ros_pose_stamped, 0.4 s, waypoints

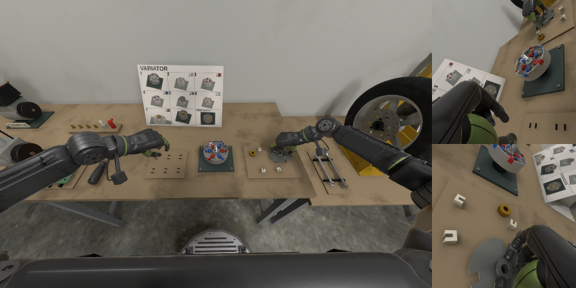R 477 -302 795, 0 0 -100, 35 94 0, 12, tips 17 27 107, 18 65 108, 6 44 66, -10 40 59, -21 39 53. L 416 196 909, 30 -8 -95, -54 80 -24, 8, tips 15 -31 124, 15 -63 125, 6 -44 74, -10 -40 66, -21 -39 60. Base. Head -1 51. Camera 97 -1 1352, 62 -1 -78, -2 -100 0
right_pose: {position: {x: 0.4768, y: -0.3023, z: 0.7951}, orientation: {x: -0.178, y: -0.984, z: -0.002, w: 0.000}}
right_gripper: {position: 0.0120}
right_thumb: {thumb_x: 0.0174, thumb_y: 0.0272, thumb_z: 0.1069}
right_index: {index_x: 0.0181, index_y: 0.0646, index_z: 0.1079}
right_middle: {middle_x: 0.0064, middle_y: 0.0437, middle_z: 0.0663}
right_ring: {ring_x: -0.0095, ring_y: 0.0404, ring_z: 0.0586}
right_little: {little_x: -0.0211, little_y: 0.0395, little_z: 0.0533}
left_pose: {position: {x: 0.4161, y: 0.1959, z: 0.9091}, orientation: {x: -0.301, y: 0.940, z: -0.086, w: 0.134}}
left_gripper: {position: 0.0076}
left_thumb: {thumb_x: 0.0149, thumb_y: -0.0307, thumb_z: 0.1243}
left_index: {index_x: 0.0152, index_y: -0.0630, index_z: 0.1249}
left_middle: {middle_x: 0.0063, middle_y: -0.0438, middle_z: 0.0741}
left_ring: {ring_x: -0.0101, ring_y: -0.0400, ring_z: 0.0660}
left_little: {little_x: -0.0214, little_y: -0.0393, little_z: 0.0597}
base: {forward: 0.0000, left: 0.0000, turn_left: 0.000}
head: {pan: -0.016, tilt: 0.897}

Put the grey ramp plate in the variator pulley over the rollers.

right_pose: {position: {x: 0.4753, y: -0.2762, z: 0.8457}, orientation: {x: -0.192, y: -0.981, z: -0.003, w: 0.001}}
right_gripper: {position: 0.0000}
right_thumb: {thumb_x: 0.0180, thumb_y: 0.0368, thumb_z: 0.1031}
right_index: {index_x: 0.0198, index_y: 0.0538, index_z: 0.1031}
right_middle: {middle_x: 0.0064, middle_y: 0.0447, middle_z: 0.0632}
right_ring: {ring_x: -0.0105, ring_y: 0.0418, ring_z: 0.0567}
right_little: {little_x: -0.0209, little_y: 0.0399, little_z: 0.0522}
left_pose: {position: {x: 0.4160, y: 0.1956, z: 0.9093}, orientation: {x: -0.301, y: 0.940, z: -0.086, w: 0.134}}
left_gripper: {position: 0.0078}
left_thumb: {thumb_x: 0.0150, thumb_y: -0.0308, thumb_z: 0.1244}
left_index: {index_x: 0.0154, index_y: -0.0643, index_z: 0.1258}
left_middle: {middle_x: 0.0063, middle_y: -0.0437, middle_z: 0.0741}
left_ring: {ring_x: -0.0102, ring_y: -0.0402, ring_z: 0.0656}
left_little: {little_x: -0.0211, little_y: -0.0394, little_z: 0.0597}
base: {forward: -0.0001, left: -0.0002, turn_left: 0.000}
